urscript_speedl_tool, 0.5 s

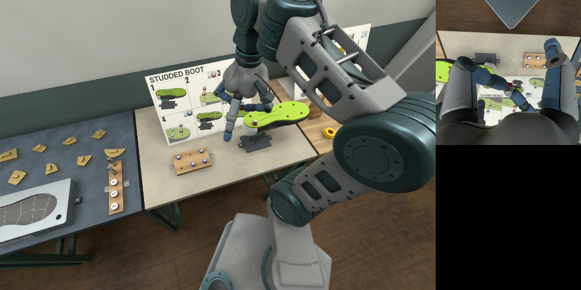R 66 388 362, 0 100 -1, -91 0 42, 14, tips 0 -16 127, 97 0 156, 0 17 127, -97 0 156. Base. Head 25 57. Camera 1494, 0 84 54, 100 0 0

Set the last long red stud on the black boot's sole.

speedl(in_tool([-0.177, -0.009, 0.079, 0.01, -0.01, -0.71]), a=5)
rq_move(255)
set_thumb([0.000, 0.000, 0.000])
set_index([0.000, 0.000, 0.000])
set_middle([0.000, 0.000, 0.000])
set_ring([0.000, 0.000, 0.000])
set_base([0.000, 0.000, 0.000])
set_head([0.00, 0.00])
